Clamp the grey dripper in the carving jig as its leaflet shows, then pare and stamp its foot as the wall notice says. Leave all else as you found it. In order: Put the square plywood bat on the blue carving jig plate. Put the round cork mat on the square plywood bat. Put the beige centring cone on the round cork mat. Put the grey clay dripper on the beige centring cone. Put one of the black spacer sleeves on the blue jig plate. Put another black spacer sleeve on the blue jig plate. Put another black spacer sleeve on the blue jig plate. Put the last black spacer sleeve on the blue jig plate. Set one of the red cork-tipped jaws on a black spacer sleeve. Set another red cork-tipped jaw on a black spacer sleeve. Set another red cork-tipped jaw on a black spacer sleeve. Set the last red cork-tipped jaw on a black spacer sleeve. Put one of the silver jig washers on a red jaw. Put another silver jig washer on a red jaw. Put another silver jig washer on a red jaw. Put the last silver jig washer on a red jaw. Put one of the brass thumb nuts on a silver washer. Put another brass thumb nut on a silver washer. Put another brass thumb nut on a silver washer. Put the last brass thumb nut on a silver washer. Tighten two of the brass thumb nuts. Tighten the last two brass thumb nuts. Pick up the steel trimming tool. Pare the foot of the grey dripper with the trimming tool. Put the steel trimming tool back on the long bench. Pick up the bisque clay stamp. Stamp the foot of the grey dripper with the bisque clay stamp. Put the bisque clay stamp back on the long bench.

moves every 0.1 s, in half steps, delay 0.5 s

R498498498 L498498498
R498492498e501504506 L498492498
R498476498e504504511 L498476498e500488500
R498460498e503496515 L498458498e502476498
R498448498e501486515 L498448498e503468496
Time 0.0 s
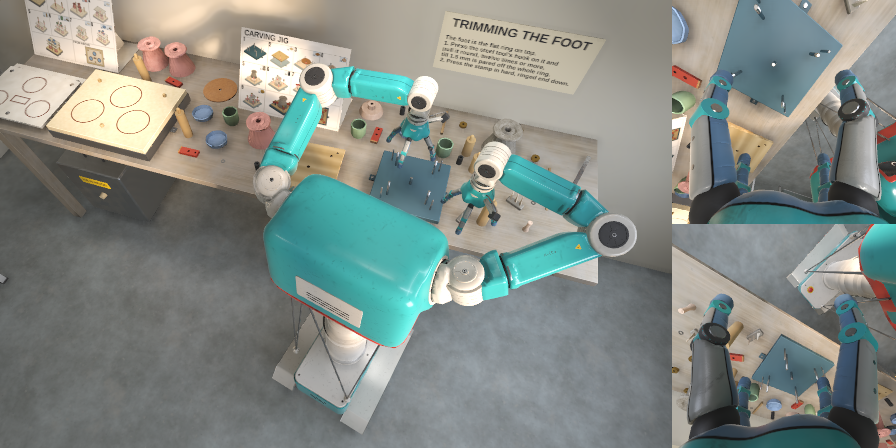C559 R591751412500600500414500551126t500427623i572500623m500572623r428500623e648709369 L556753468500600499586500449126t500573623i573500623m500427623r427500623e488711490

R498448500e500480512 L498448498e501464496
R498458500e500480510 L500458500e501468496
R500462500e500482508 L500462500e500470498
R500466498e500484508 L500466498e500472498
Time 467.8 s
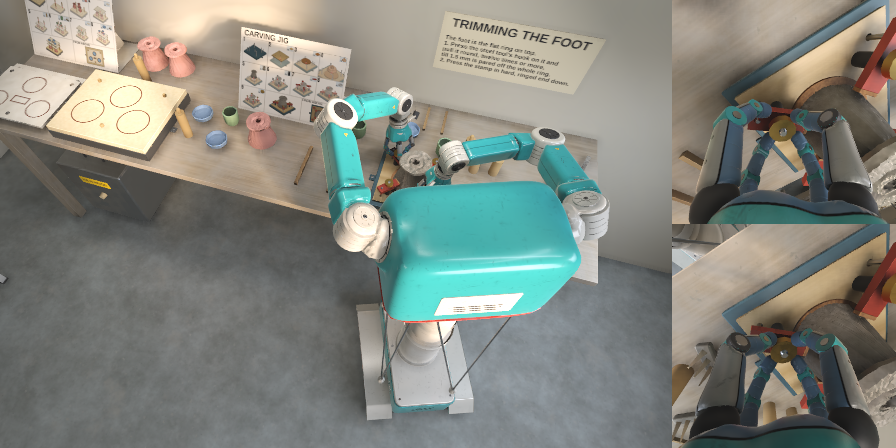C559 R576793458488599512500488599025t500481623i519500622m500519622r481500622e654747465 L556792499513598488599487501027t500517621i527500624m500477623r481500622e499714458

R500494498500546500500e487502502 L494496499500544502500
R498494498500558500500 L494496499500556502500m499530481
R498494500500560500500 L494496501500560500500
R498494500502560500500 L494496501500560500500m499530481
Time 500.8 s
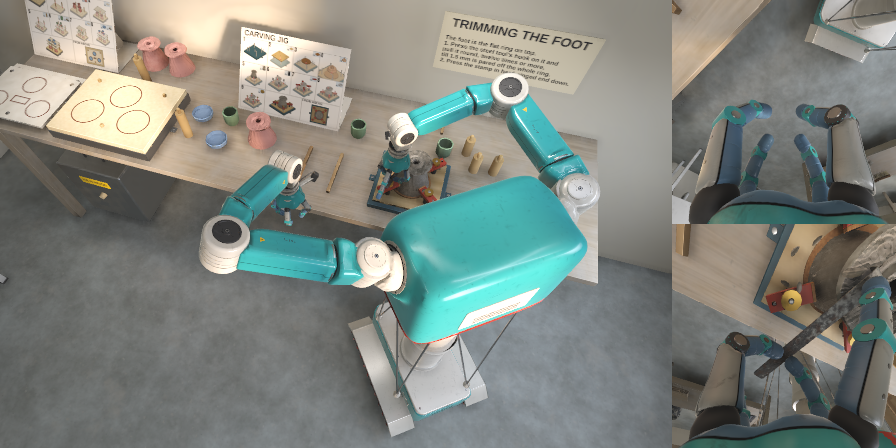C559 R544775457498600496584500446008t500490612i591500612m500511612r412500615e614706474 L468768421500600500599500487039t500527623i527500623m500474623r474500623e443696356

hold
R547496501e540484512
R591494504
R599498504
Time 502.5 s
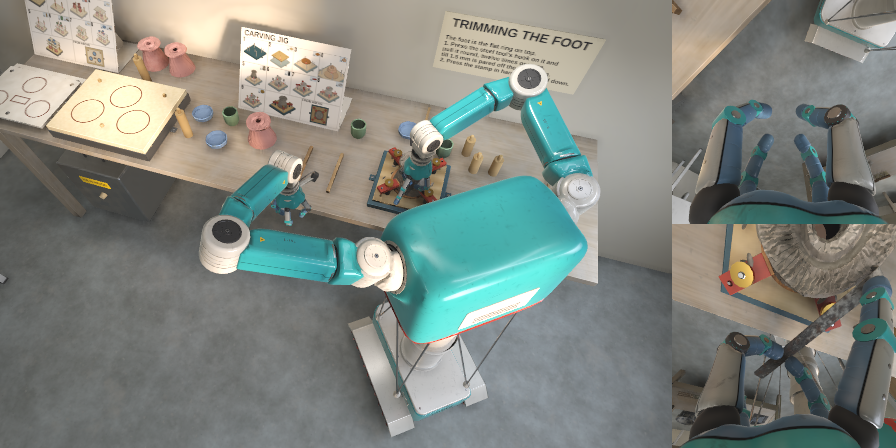C559 R557775451497600497571500430008t500490611i592500612m500511611r412500615e624702477 L468768421500600500599500487039t500527623i527500623m500474623r474500623e443696356

R480500610501610504500
R502500613501612504500
R525500609502612502500
R545500603504610503500e522502513
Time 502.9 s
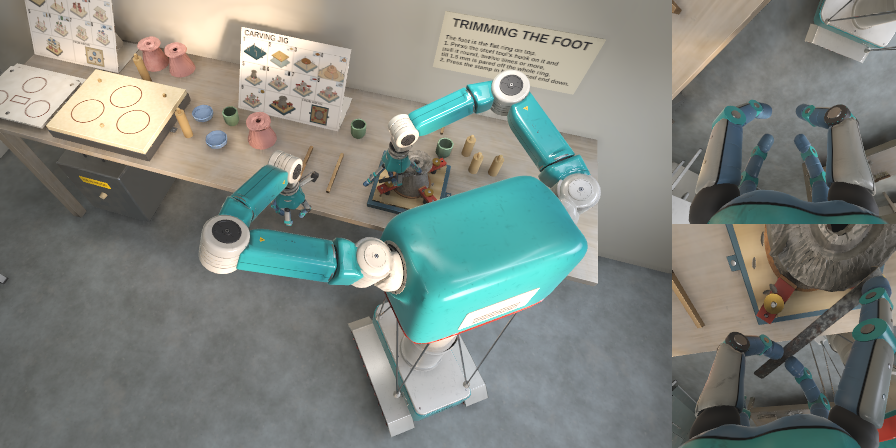C559 R541775460496600499519500402008t500490611i592500612m500511611r412500615e613703473 L468768421500600500599500487039t500527623i527500623m500474623r474500623e443696356

R567500591504610503500e543490519
R584500578504612503500e555480521
R598502559504612503500
R607500538504612501500
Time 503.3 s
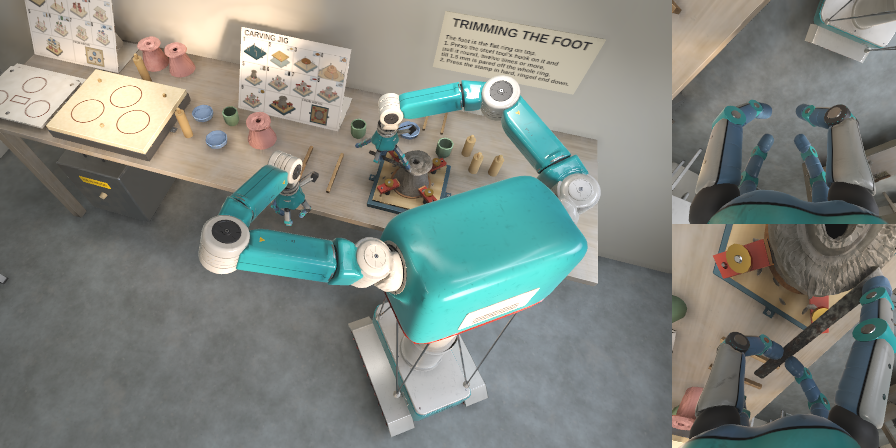C559 R537776483497600502442500419008t500490611i592500612m500511611r412500615e609706471 L468768421500600500599500487039t500527623i527500623m500474623r474500623e443696356

R613500515504612501500e587458513
R616502493502610498500e587450503
R610502469502612498500e585448495
R602500447502612498500e577444485
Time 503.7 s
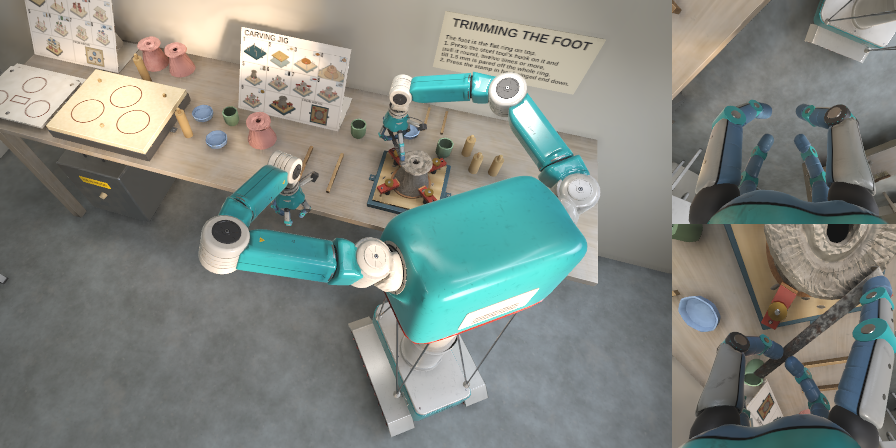C559 R552776503500600503400500496008t500490611i592500612m500511611r412500615e620703476 L468768421500600500599500487039t500527623i527500623m500474623r474500623e443696356

R592500429501612496500e564440476
R577500411501612496500e546442473
R553500398501612496500e524444470
R534502391499610496500e500444467
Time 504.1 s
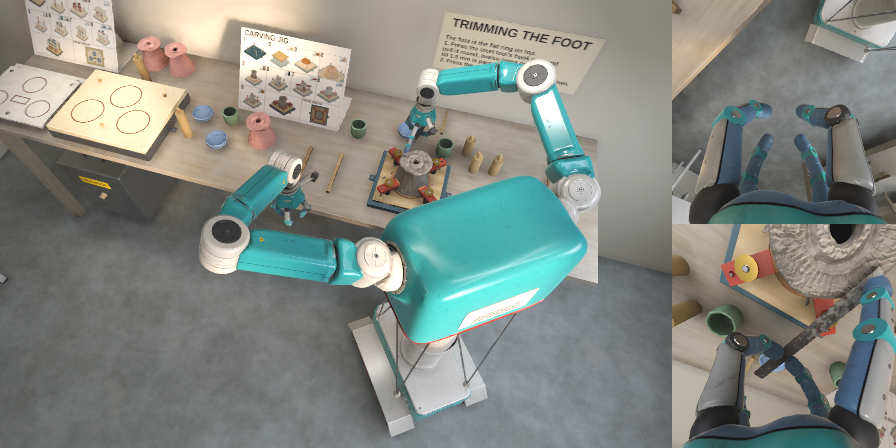C559 R572775505502600503421500562008t500490611i592500612m500511611r412500615e634696477 L468768421500600500599500487039t500527623i527500623m500474623r474500623e443696356

R512500388499610496500e475444464
R494500389499608496500e450448463
R481500400497592495500e438454463
R475500413496576497500
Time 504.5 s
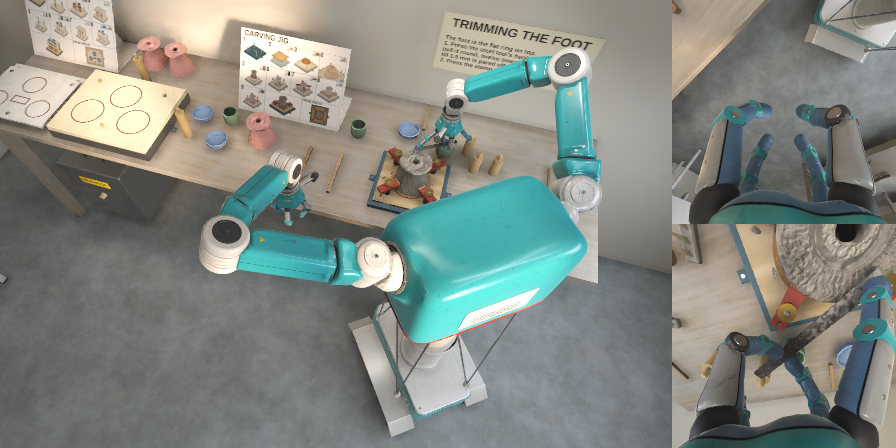C559 R590775491504600500491500600008t500490611i592500612m500511611r412500615e648684473 L468768421500600500599500487039t500527623i527500623m500474623r474500623e443696356

R466500424498568498500
R459500431498562498500
R462496443496542497500
R471490460496520497500e459486471
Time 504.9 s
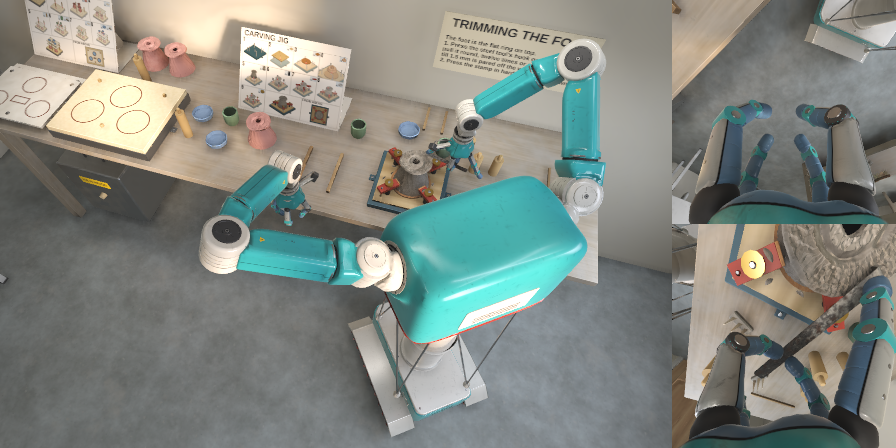C559 R592775466503600497572500570008t500490611i592500612m500511611r412500615e642670463 L468768421500600500599500487039t500527623i527500623m500474623r474500623e443696356

R482486476e478486477
R489482485
R496486491
hold
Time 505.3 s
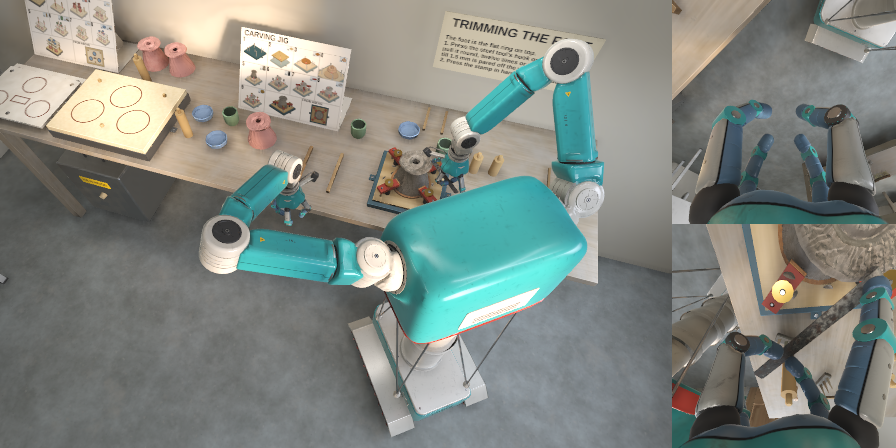C559 R586775452501600497594500533008t500490611i592500612m500511611r412500615e630665456 L468768421500600500599500487039t500527623i527500623m500474623r474500623e443696356

hold
hold
R451496531
R407496559
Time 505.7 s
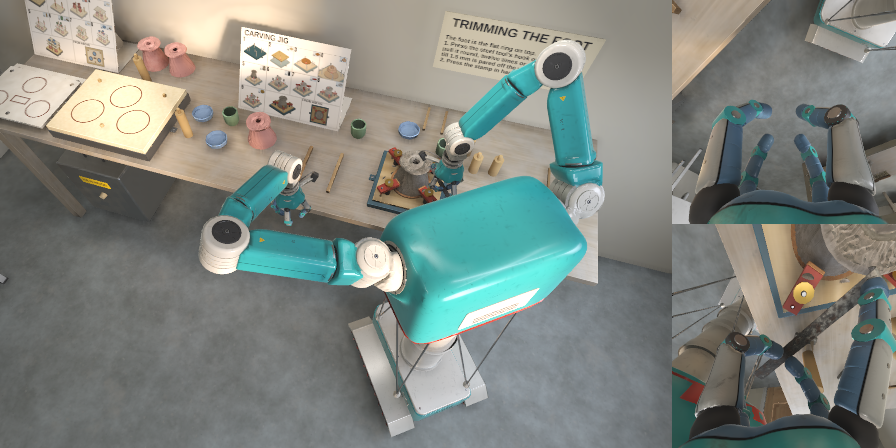C559 R581773446502600495597499525008t500490611i591500613m500511611r412500615e625662451 L468768421500600500599500487039t500527623i527500623m500474623r474500623e443696356

R399500563500502500500
R419506549
R453508519
R481510494502498502500
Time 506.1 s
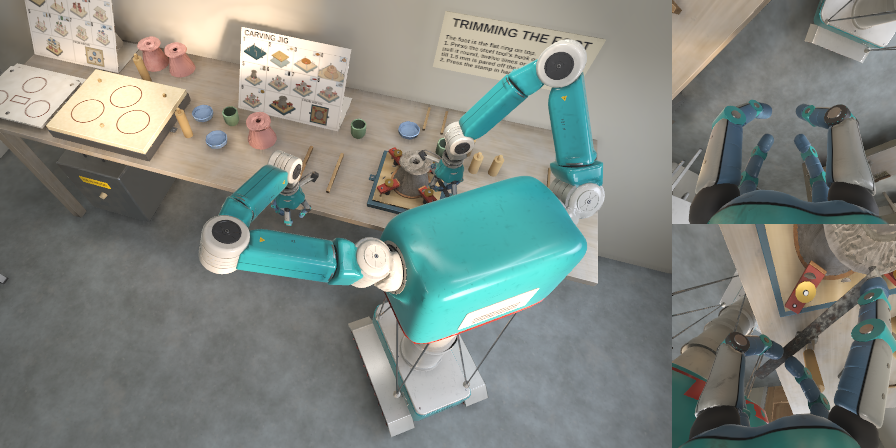C559 R578772448502600495597500525008t500490611i591500613m500511611r412500615e624663453 L468768421500600500599500487039t500527623i527500623m500474623r474500623e443696356

R496510479502496502500
R506508473502488500500
R526506471500468500500
R550504473498448500500e527490507
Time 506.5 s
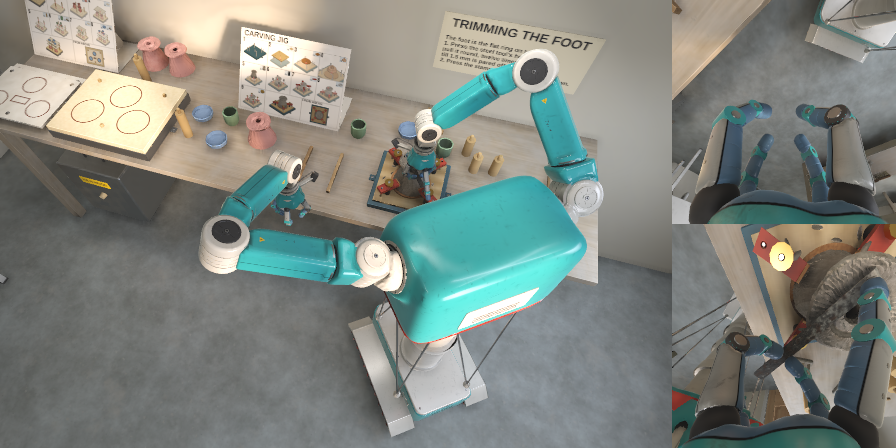C559 R561774458502600494597499524008t500490611i591500613m500511611r412500615e615673458 L468768421500600500599500487039t500527623i527500623m500474623r474500623e443696356

R567502481496436499500
R575500491496430497500
R585500515496416497500
R592502539496400497500e595520546
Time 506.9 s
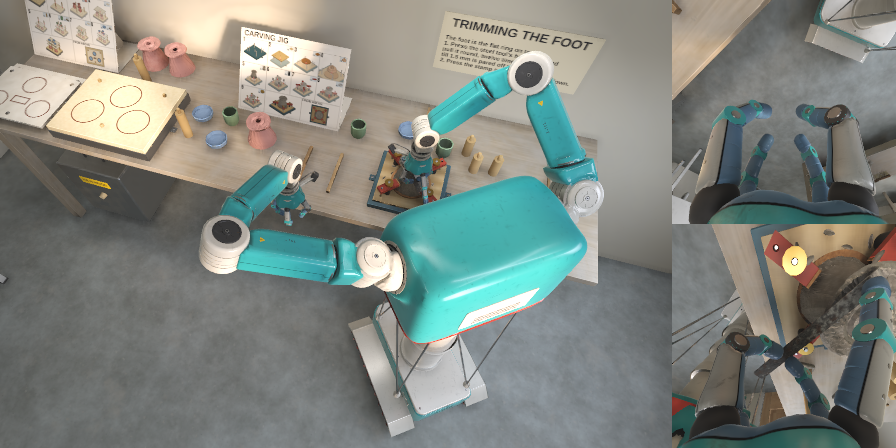C559 R562775454501600497594500535008t500490611i592500612m500511611r412500615e614672456 L468768421500600500599500487039t500527623i527500623m500474623r474500623e443696356

R585502562496390497500e599530544
R572502578498388498500e596538540
R551502590500388498500e581544535
R533502600500388498500e561546531
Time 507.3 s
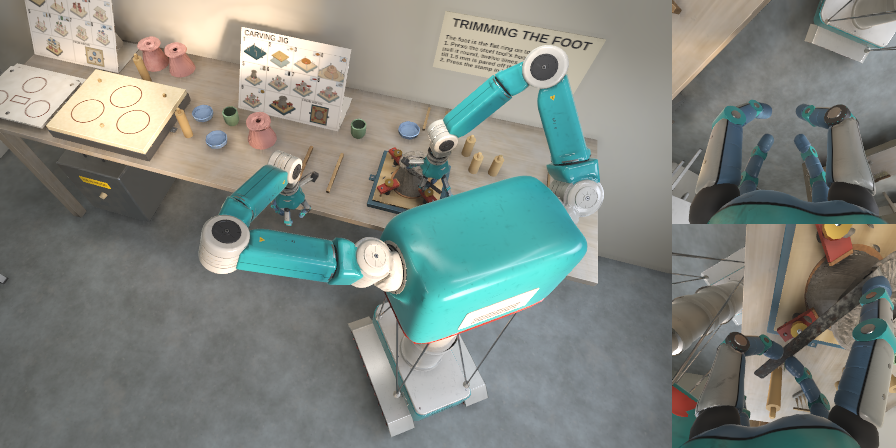C559 R576775453503600498564500577008t500490611i592500612m500511611r412500615e626671461 L468768421500600500599500487039t500527623i527500623m500474623r474500623e443696356

R511500606501388496500e533548527
R491500606501390496500e509550526
R470500600503390496500e486552528
R451502592502388498500e464550525
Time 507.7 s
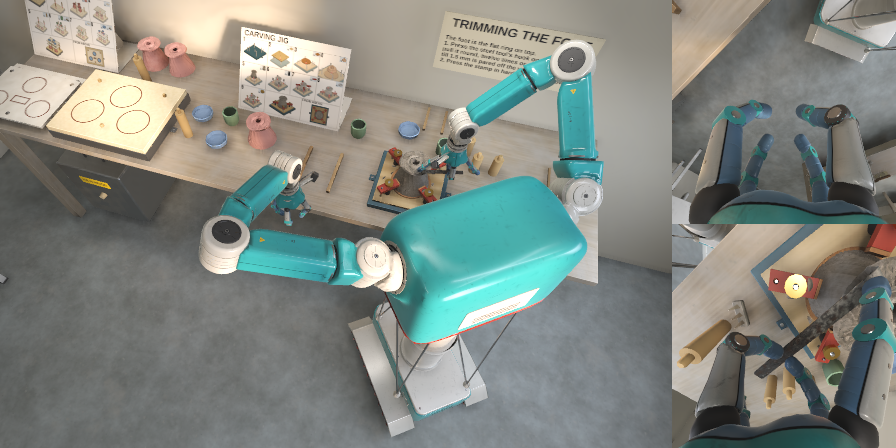C559 R591776470503600501489499599008t500490611i592500612m500511611r412500615e647677469 L468768421500600500599500487039t500527623i527500623m500474623r474500623e443696356

R433502580504388499500
R417500567504388499500
R405500548504388499500e418552512
R396502528504390499500e408546502
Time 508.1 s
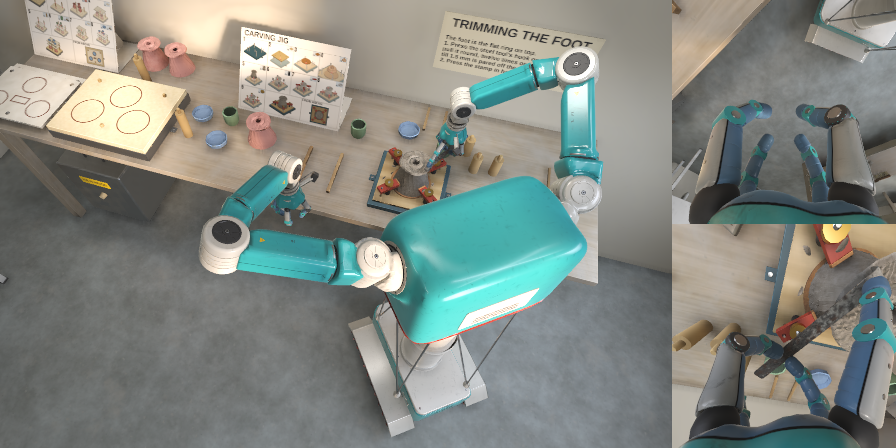C559 R589775491502600503421500561008t500490611i592500612m500511611r412500615e651688475 L468768421500600500599500487039t500527623i527500623m500474623r474500623e443696356

R393500505506390501500e409540494
R395500485506388501500e415536487
R401500464504388501500e424530481
R409500443504388501500e433526480
